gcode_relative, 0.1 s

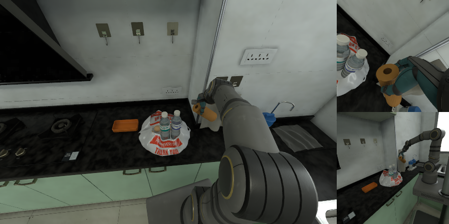R 430 -148 294, 2 0 -100, 96 -27 2, 46, tips 13 10 105, 18 69 105, 4 70 105. Base. Head -16 44. Camera 18 136 728, 69 -20 -69, -28 -96 0

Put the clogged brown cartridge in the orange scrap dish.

G91 G1 X3.7 Y6.5 Z6.2 A-1.9 B0.4 C0.2 S31.3
